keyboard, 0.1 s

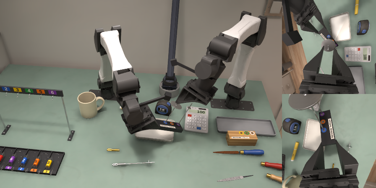R 54 766 752, 38 92 11, 28 -1 -96, 39. L 142 681 790, -42 90 -14, 46 34 82, 30. Camera 891, 0 64 77, 100 0 0

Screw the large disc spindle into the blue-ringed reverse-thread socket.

R> x10 L> r1 s2 k5 e10 l1
